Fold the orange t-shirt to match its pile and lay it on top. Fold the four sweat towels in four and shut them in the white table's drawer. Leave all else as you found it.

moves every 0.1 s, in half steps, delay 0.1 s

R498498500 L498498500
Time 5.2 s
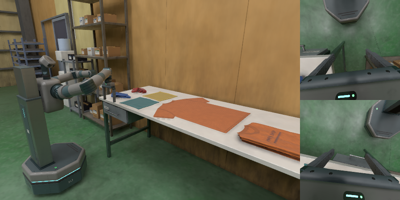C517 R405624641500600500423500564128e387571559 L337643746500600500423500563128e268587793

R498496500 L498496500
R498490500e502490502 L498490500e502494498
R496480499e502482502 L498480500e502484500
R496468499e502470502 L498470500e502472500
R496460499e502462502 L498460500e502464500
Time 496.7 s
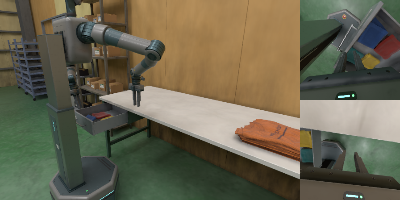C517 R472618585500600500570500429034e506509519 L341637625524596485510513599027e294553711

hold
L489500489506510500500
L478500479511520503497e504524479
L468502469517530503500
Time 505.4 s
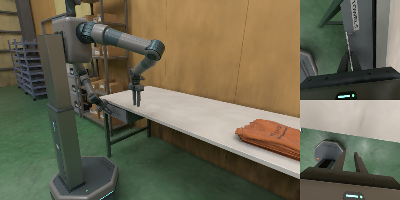C517 R472618585500600500570500429034e506509519 L398672680546576545555435553014e326568700

L500500500500500500500
hold
hold
hold
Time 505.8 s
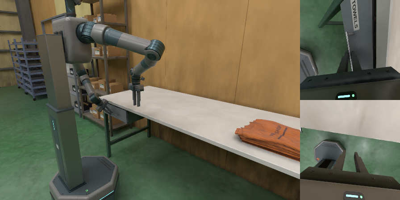C517 R472618585500600500570500429034e506509519 L398672680546576545555436553014e325568700

hold
hold
L497498500
hold
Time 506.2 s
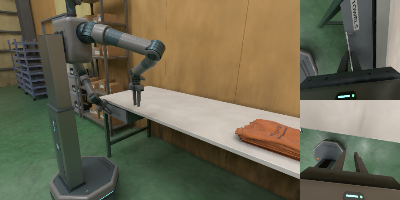C517 R472618585500600500570500429034e506509519 L398672680546576545555436553014e325568700

hold
hold
L497498500500500500512
hold
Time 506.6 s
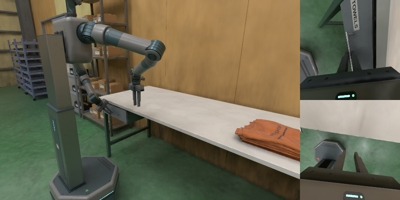C517 R472618585500600500570500429034e506509519 L398672680546576545555435553014e325568700

hold
hold
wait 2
L488480486
L476458473500500500504
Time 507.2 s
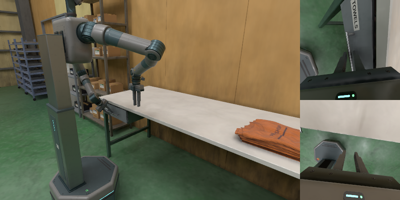C517 R472618585500600500570500429034e506509519 L398672680546576545555436553026e325568700

L460434461
L447422460497500500504e461480523
L436416466492502503500
L428414474486502506504
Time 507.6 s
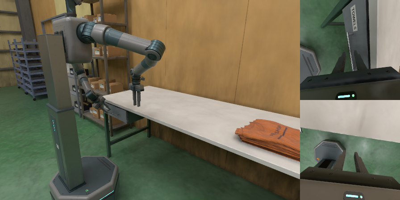C517 R472618585500600500570500429034e506509519 L390659673545578544555437555034e318565704

L422416486480504509500
L419416497476504513504e436426566
L422416511475504514500e437412573
L428414522473502516503e440400576
